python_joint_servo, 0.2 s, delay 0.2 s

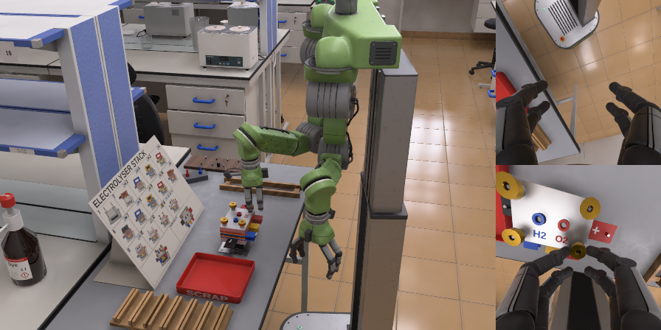R joints -45 -22 48 90 78 -165 -152, 300 36 121, -7 0 -100, 6 -100 0, 22, tips 18 -19 147, 18 19 147, -18 17 147, -18 -16 147. L joints 78 -66 55 118 52 -138 -59, 113 347 131, 0 0 -100, -83 56 0, 93, tips 18 54 147, 18 -54 147, -18 -55 146, -18 55 147. Torso joints 829. Base. Camera 180 1517 1076, 8 -88 -48, -100 -8 -4
right.servo_j([-0.781, -0.389, 0.841, 1.562, 1.364, -2.879, -2.656])
right.gripper.move(0.022)
right.move_thumb(0.018, -0.019, 0.147)
right.move_index(0.018, 0.019, 0.147)
right.move_middle(-0.018, 0.017, 0.147)
right.move_ring(-0.018, -0.016, 0.147)
left.servo_j([1.357, -1.150, 0.967, 2.062, 0.911, -2.402, -1.037])
left.gripper.move(0.093)
left.move_thumb(0.018, 0.054, 0.147)
left.move_index(0.018, -0.054, 0.147)
left.move_middle(-0.018, -0.055, 0.146)
left.move_ring(-0.018, 0.055, 0.147)
torso.move(0.829)
base.move(0.000, 0.000, 0.000)

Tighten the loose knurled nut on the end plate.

right.servo_j([-0.780, -0.387, 0.839, 1.561, 1.363, -2.878, -2.657])
right.gripper.move(0.004)
right.move_thumb(0.018, 0.002, 0.138)
right.move_index(0.018, -0.010, 0.134)
right.move_middle(-0.018, -0.010, 0.135)
right.move_ring(-0.018, 0.010, 0.134)
left.servo_j([1.356, -1.150, 0.967, 2.061, 0.911, -2.402, -1.036])
left.move_index(0.018, -0.055, 0.147)
left.move_ring(-0.018, 0.055, 0.146)
